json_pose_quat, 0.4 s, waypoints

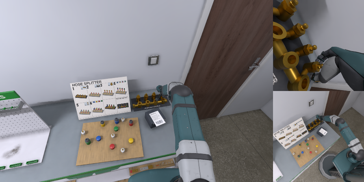R 801 -63 65, 20 -34 -92, 93 36 7, 40, tips 15 19 124, 24 75 125, 7 75 125. Base. Camera 21 171 928, 69 -1 -73, -2 -100 0
{"arm": {"position": [0.801, -0.063, 0.065], "rotation": [0.181, 0.561, 0.803, -0.084], "gripper": 0.040, "thumb": [0.015, 0.019, 0.124], "index": [0.024, 0.075, 0.125], "middle": [0.007, 0.075, 0.125]}, "base": [0.000, 0.000, 0.000]}

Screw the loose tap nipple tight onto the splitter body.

{"arm": {"position": [0.800, -0.062, 0.064], "rotation": [0.280, 0.472, 0.828, -0.116], "gripper": 0.039, "thumb": [0.016, 0.020, 0.124], "index": [0.024, 0.074, 0.125], "middle": [0.006, 0.074, 0.125]}}
